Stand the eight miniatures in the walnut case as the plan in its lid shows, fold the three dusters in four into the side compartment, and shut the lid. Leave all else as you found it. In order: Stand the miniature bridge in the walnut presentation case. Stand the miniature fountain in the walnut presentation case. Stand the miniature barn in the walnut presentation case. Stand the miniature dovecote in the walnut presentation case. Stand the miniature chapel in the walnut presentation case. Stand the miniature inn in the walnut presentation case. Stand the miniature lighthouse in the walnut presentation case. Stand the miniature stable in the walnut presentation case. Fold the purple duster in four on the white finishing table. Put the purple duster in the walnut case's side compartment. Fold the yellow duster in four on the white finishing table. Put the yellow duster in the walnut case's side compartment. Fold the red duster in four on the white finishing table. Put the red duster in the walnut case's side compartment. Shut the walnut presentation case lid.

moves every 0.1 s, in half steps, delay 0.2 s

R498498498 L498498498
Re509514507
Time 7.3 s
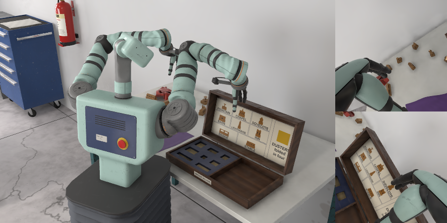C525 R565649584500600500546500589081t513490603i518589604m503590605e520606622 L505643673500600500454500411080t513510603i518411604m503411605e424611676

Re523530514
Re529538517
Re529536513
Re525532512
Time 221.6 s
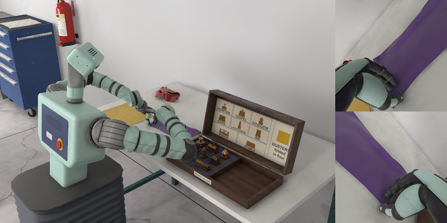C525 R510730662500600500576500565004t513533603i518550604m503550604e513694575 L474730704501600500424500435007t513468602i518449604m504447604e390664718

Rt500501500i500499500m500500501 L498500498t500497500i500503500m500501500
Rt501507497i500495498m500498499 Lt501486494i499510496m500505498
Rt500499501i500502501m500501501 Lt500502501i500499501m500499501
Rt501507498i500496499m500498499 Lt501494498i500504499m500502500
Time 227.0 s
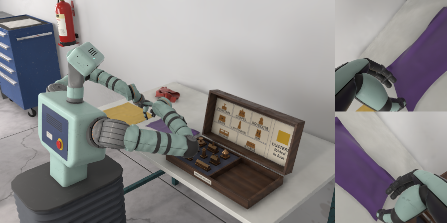C525 R509719661505600504576493565032t512517604i518561605m503562605e515690574 L472720702505600505425507435032t513483604i518438605m503438605e387659718

R509518507502500496500m500501500 L506518505502500496500i500499500
R509518507502500496500 L506518505t500501501i500499500
R508518505 L504518502502500498500
R504518502502500498500 L502516502t500501500
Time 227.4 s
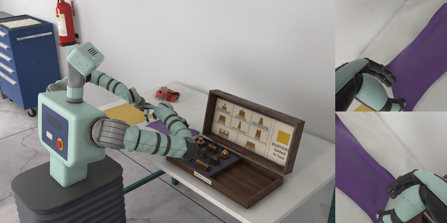C525 R511724663508600506575490565035t512516604i518563605m503563605e513692574 L474724704507600506425509435035t513484604i518437605m503437605e388662718

R500514500 L500514500
R500510498 L498510498
R500504498
hold
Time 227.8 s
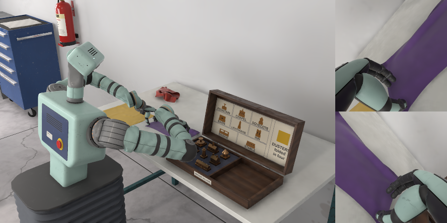C525 R512728664508599507575489565035t512516604i518563605m503563605e513694574 L474728704507599507425510435036t513485604i518437605m503437605e389664718

L498498498
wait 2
R498498500 L498498498
R498500500 L498502498500502498500
R498502498 L498504498
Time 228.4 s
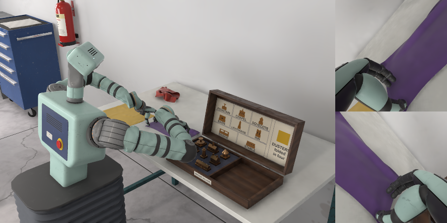C525 R512728664508599507575489565035t512516604i518563605m503563605e513695574 L474728704507599507425510435036t513485604i518437605m503437605e389664718

R498502498 L498502498
R500502498502502502500 L500502498
R500502500 L500502498
R498500500500500500500 L498504498
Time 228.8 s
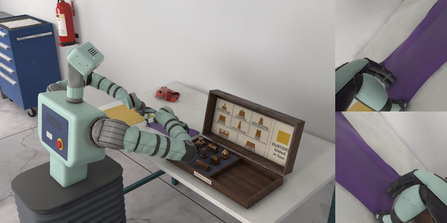C525 R512729664508599507576490564035t512516604i518563605m503563605e512695574 L474729704508599507424511436036t512485604i518437605m503437605e388665718

hold
Rt501499500 Lt501500501
L500502500t501501501
hold
Rt502499501
Rt501499501m500499500 Lt501500500i500501500
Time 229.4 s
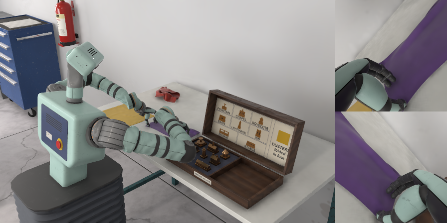C525 R512729664508599507576490564035t512516604i518563605m503563605e512695574 L474729704508599506424510436035t512484604i518437605m503437605e389665718

Rt501504500i499497500m500498500 Lt501495499i500504499m500502499
Rt501502500m500497500 Lt501498500i500502500m500502500
Rt501507499i500496499m500498499 Lt501494499i500504499
R500500498t501514497i500491498m500495498 Lt502484497i500510498m500505499
Rt501500500i501500500m500499500 Lt501498500i500502500m500501500
Rt500495501i500502501m500501501 Lt500504501i500497501
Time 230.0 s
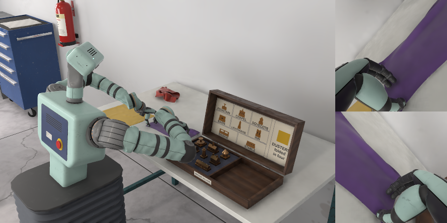C525 R512730664508599507576490564028t513520604i518560605m503560605e512695574 L474729704508599506424510436028t512481604i518440605m503438605e389665718

Lt499510502
Rt500493501 Lt499510502
Rt500498501i500499500m500499500 Lt500506501i500499500
Rt500498501i500499500 Lt500504501i500501500m500501500
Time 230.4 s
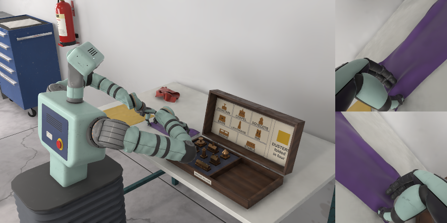C525 R512730664508599507576490564027t513520604i518560605m503560605e512695574 L474730704508599507424511436025t513478604i518440605m503439605e389665718

Rt500501501i500498500m500497500 Lt500501501i500503500m500503500
Rt500506499i500496499m500498499 Lt500497500m500501500
Rt500501500i500499500m500499500 Lt501487497i500509498m500504499
L498504500t500497500i500502500m500501500
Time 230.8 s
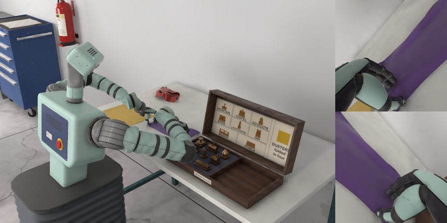C525 R512729664508599507576490564025t513521605i518558605m503558605e512695574 L474729704508599507424511436024t513479604i518442605m503441605e389665718

L500502500t500503500i500499500
Lt499508502i500496501
Lt499509502
Rt500501500i500498500m500498500 Lt500505501i500501500m500501500
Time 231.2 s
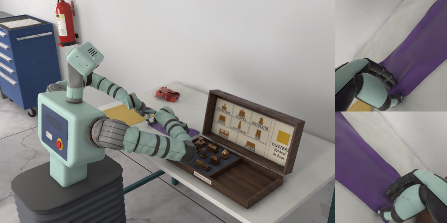C525 R512730664508599507576490564024t513522604i518558605m503558605e512695574 L474730704508599507424511435019t513474603i518443605m503442605e389666718

Rt500504499i500497499 Lt501497500i500505499m500502500
Rt500501500i500499500 Lt501488497i499510498m500505499
Lt502485495i499511497m500506498
Rt500498501 Lt501490497i500507498
Lt500498500i500502500m500502500
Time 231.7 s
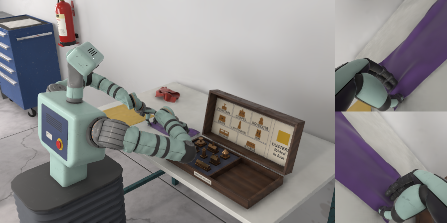C525 R512730664508599507576490564020t513524604i518556605m503556605e512695574 L474730704508599507424511436010t513470603i517449604m503446605e389666718

Rt500499500 L498498498t499502502i500499501m500500501
Rt500504499i500496499m500498499 Lt499504502i500498501m500499501
Rt500501500i500498500m500498500 Lt499508502i500496501m500498501
R498500500t500506499i500496499m500498499 Lt499508502m500499501
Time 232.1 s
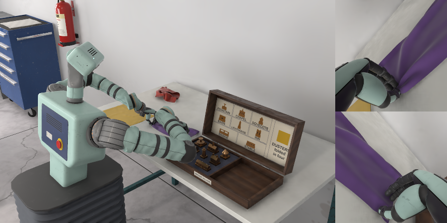C525 R512730664508599507576490564020t513524604i518557605m503556605e512695574 L474730704508599507424511435003t513466602i517451604m503448604e389666718

Rt500500501i500499500m500499500 Li500497501
Rt501508498i500495499m500497499 Lt500507502
Rt502518493i499488496m500494498 Lt500507502
Rt503526488i499482493m500490497 Lt500504501i500501500m500501500
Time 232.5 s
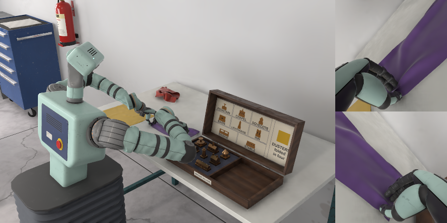C525 R512730664508599507576490564014t513528604i518553605m503554605e512695574 L474730704508599507424511435010t513471603i517448605m503447605e389666718

R500498498t502520490i499486494 Lt500496499i500503499m500502499
Rt502511495i500491496m500496499 Lt501489497i500508498m500504499
Rt500486505i501506502m500506503 Lt502485495i500510497m500505498
Rm500506503
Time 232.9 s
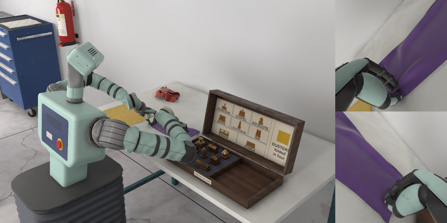C525 R512730664508599507576490564000t512542599i517546603m503546602e512696574 L474730704508599507424511435009t513470603i517449605m503448605e389666718

Ri500505502 Lt501494498i500504498
Rt500495502i500501501m500501501 Lt501491497i500506498m501503499
Rt500498501i500501500 L498500500
Rt501506499i500496499m500498499 Lt500493497
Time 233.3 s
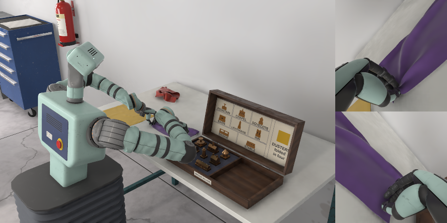C525 R512730664508599507576490564008t512531603i518552605m503551605e512695574 L474730704508599507424511435000t514464602i518452604m503451604e389666718

Rt502512496i500492497m500495498 Lt500494498i499505499m500502500
Rt502516494i499490496m500494497 Lt500493497i499506498
Rt503520491i499487495m500493497 Lt501486494i499511496m500505499
R498498500t503518490i499487494m501494497 Lt502482491i499513494m500507497
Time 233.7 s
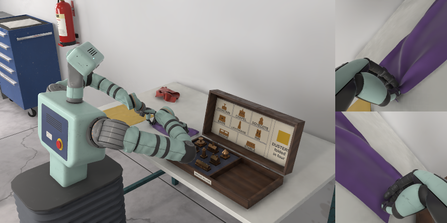C525 R512730664508599507576490564000t514537602i518547604m503548604e512695574 L474730704508599507424511435000t514464602i518452604m504452604e388666718

Rt504519489i499485493m501494498 Lt503476487i499517492m500508496
Rt504518490 Lm500508496
Rt500489505i499502502m500505503
Rt500494503i496504502m499502501 Lt503476487i500518492
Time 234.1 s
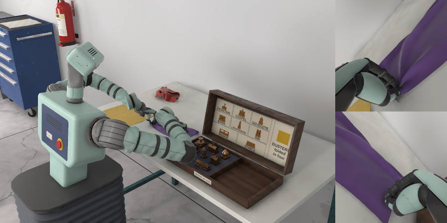C525 R512730664508599507576490564000t513544599i521544603m504544603e512696574 L474730704509599507424511436000t513464602i517453604m503454604e388666718

Rt499486507i497508504m499503503 Lt504475486i500519491m501508496
Rt500490506i498500502m500499502 L498502498
Rm500498502 Li499520490
Rt501492505i500498501m500497501 Lt503475485
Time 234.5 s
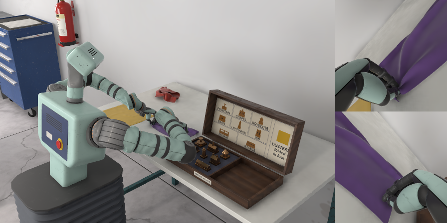C525 R512730664508599507576490564000t512547599i518543604m503544604e512696574 L474730704509599507424511436000t514463602i517452605m504455603e388666718

Rt501494504i500496499m500496500
Rt501496503i499497499m501498500
Rt502505497i498489495m501495497
Rt504518490i496480490m501490495
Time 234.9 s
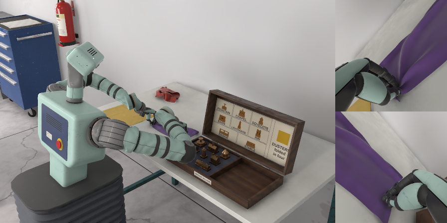C525 R512730664508599507576489564000t512546602i519543606m503541605e512695574 L474730704509599507424511435000t515463602i518453605m504455603e389666718

Rt505525484i496475486m501487493
Rt505524485i496477487
Rt504524485
hold
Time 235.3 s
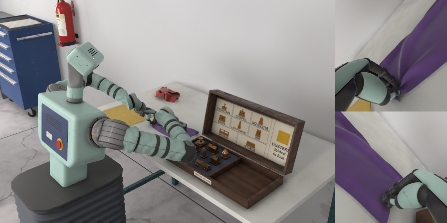C525 R512730664508599507576489564000t513547602i519540605m504539605e512695574 L474730704509599507424511435000t515463602i518453605m504455603e389666718

Ri496479488
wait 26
Lt502474485
hold
hold
hold
hold
Lm500508496
hold
hold
hold
hold
hold
hold
hold
hold
hold
hold
hold
hold
hold
hold
hold
hold
hold
hold
hold
hold
hold
hold
R500494498t505520488i496482490m501491495 L498496500
R498486498t503509495i498489495m500495497 L500490500
R496480496t501489502i499503499m500507500 L500484498
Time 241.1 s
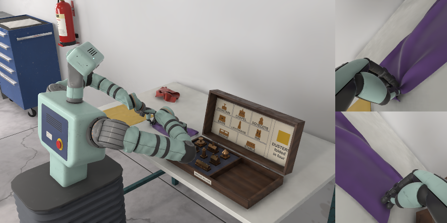C525 R512730664508599507576490564000t512548601i518539604m503539605e512695574 L474730704508599507424511435000t515463603i519453605m504456603e388666718

R495474493t502488504i500503501m501504501 L500480498i498519491m500507497
R489474491t502483504i500508501m500508501 L500482500t504482489
R485476489t501486504i500505501m500504501 L502484500
R485478487t500480503i501511502m500510501 L502486500500500502500t500509505i500498502m500496504
